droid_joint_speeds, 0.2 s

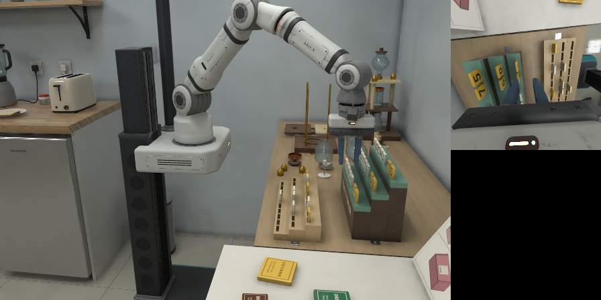R joints 34 40 82 0 58 -124, 579 -344 212, 1 -1 -100, -100 0 -1, 28. Torso joints 541. Base. Camera 445 -1396 577, -18 93 -31, 98 18 -3

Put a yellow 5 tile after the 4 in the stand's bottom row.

[0.01, -0.56, 0.48, 0.00, 0.09, -0.01, 0.75, 0.000, 0.000, 0.000, 0.00]
